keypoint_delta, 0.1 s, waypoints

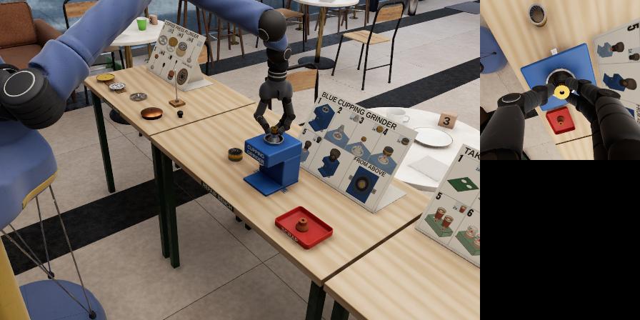R 130 679 1284, 1 100 0, 97 0 24, 18, tips 0 -20 177, 15 19 179, -15 21 179. Base. Camera 1683, 1 53 84, 100 -2 0

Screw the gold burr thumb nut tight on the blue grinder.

R501500500516501506483501496t500512494i500488495m500488495 B500500500
